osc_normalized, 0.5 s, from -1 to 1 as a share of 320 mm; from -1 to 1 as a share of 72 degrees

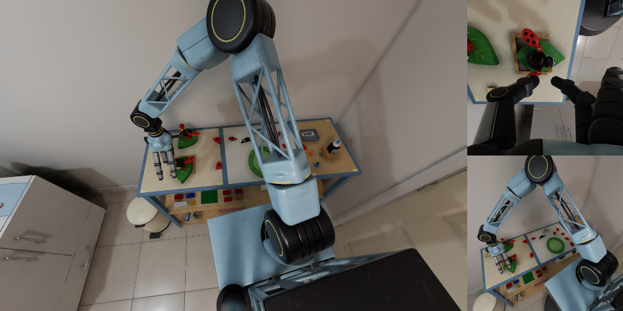R 555 365 1031, -4 -4 -100, -99 16 3, 22, tips 0 -24 176, 30 116 165, 0 22 178, -30 120 161. Camera 6 184 1773, 53 -14 -83, -25 -97 0

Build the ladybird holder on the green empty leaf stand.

[0.325, 0.190, -0.067, 0.015, -0.015, -0.039, 0.70, 0.000, 0.000, 0.000, 0.000, 0.013, -0.011, 0.000, 0.000, 0.000, 0.000, 0.010, -0.010]
